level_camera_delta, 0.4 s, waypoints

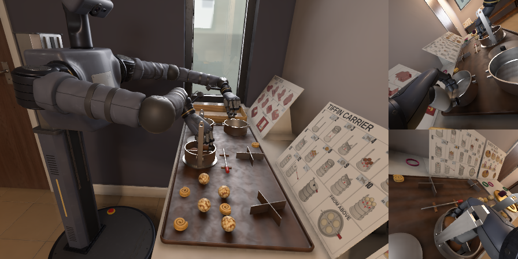R 58 390 769, 17 98 12, 68 -3 -74, 21, tips 15 21 125, 15 70 126, 7 44 66, -10 41 59, -21 41 54. L 214 374 1101, 11 93 -36, -28 38 88, 20, tips 15 -29 125, 24 -64 125, 6 -65 125, -10 -40 66, -21 -39 60. Base. Camera 454, 1 39 92, 100 -3 0

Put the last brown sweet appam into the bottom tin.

R501499498500500500485t500505499i500494499m500500502r500500501l500500501 L500500500500500500501t500500500i500499500m500500500r500500500l500500500 B500500500
